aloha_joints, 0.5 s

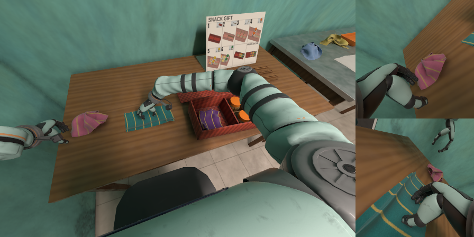R joints 77 36 -83 83 114 -47 -27, 485 8 13, 0 0 -100, 0 100 0, 40, tips 12 13 105, 18 65 105, 3 65 105. L joints 62 95 -74 137 59 -70 107, 420 318 107, 0 0 -100, -98 -17 0, 40, tips 13 -13 105, 18 -66 106, 4 -65 105. Torso joints 234. Base. Head -17 52. Camera 134 -21 543, 48 -18 -86, -29 -96 4
[1.086, 1.664, -1.285, 2.385, 1.038, -1.224, 1.863, 0.50, 0.013, -0.013, 0.105, 0.018, -0.066, 0.106, 0.004, -0.065, 0.105, 1.346, 0.629, -1.447, 1.447, 1.991, -0.826, -0.470, 0.49, 0.012, 0.013, 0.105, 0.018, 0.065, 0.105, 0.003, 0.065, 0.105, 0.234, 0.000, 0.000, 0.000, -0.300, 0.902]

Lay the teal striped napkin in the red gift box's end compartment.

[1.087, 1.662, -1.285, 2.383, 1.040, -1.224, 1.861, 0.50, 0.013, -0.013, 0.105, 0.018, -0.066, 0.106, 0.004, -0.065, 0.105, 1.341, 0.625, -1.447, 1.440, 1.991, -0.826, -0.476, 0.29, 0.012, 0.022, 0.105, 0.018, 0.056, 0.106, 0.003, 0.056, 0.105, 0.234, 0.000, 0.000, 0.000, -0.299, 0.902]
